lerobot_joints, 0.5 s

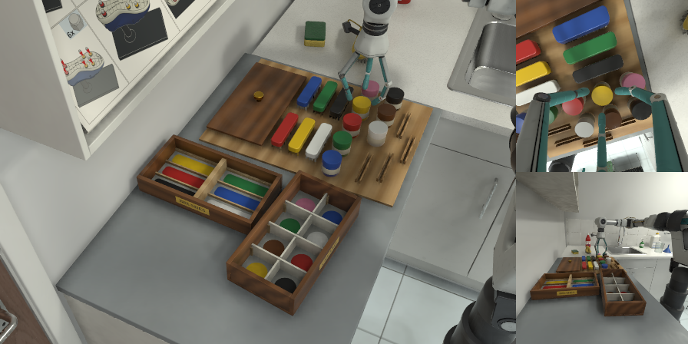R joints 105 95 -105 100 -92 89 -25, 378 -526 84, 0 0 -100, -86 -51 0, 59, tips 0 -35 200, 31 18 200, -31 18 200. Torso joints 413. Base. Camera 301 682 1087, 20 -64 -74, -96 -29 0
{"j1.pos": 105.2, "j2.pos": 94.6, "j3.pos": -105.2, "j4.pos": 100.3, "j5.pos": -91.7, "j6.pos": 89.1, "j7.pos": -24.7, "grip.pos": 34, "thumb_x.pos": 0.0, "thumb_y.pos": -35.4, "thumb_z.pos": 199.7, "index_x.pos": 31.2, "index_y.pos": 17.8, "index_z.pos": 199.7, "middle_x.pos": -31.5, "middle_y.pos": 18.0, "middle_z.pos": 199.7, "t1.pos": 413.1, "forward.pos": 0.0, "left.pos": 0.0, "turn_left.pos": 0.0}

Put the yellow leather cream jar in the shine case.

{"j1.pos": 104.1, "j2.pos": 94.8, "j3.pos": -106.0, "j4.pos": 100.2, "j5.pos": -92.1, "j6.pos": 87.4, "j7.pos": -24.8, "grip.pos": 34, "thumb_x.pos": 0.0, "thumb_y.pos": -35.0, "thumb_z.pos": 199.7, "index_x.pos": 31.3, "index_y.pos": 17.9, "index_z.pos": 199.8, "middle_x.pos": -31.5, "middle_y.pos": 18.1, "middle_z.pos": 199.7, "t1.pos": 413.1, "forward.pos": 0.1, "left.pos": -0.2, "turn_left.pos": 0.0}
